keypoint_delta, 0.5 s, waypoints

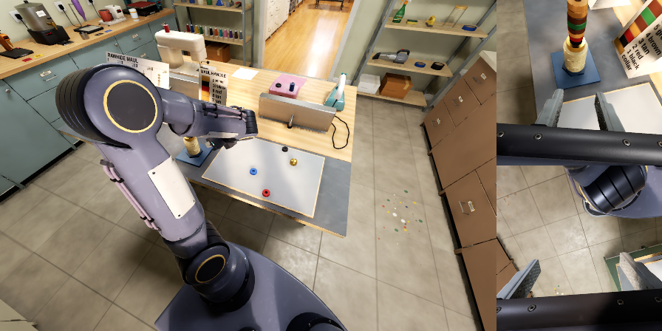R 348 303 -66, 0 100 0, -82 0 57, 110. L -131 479 502, -54 70 46, 65 0 76, 43. Camera 653, 0 78 62, 100 0 0

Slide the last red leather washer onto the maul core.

R501500500 L626566394532501515510501524
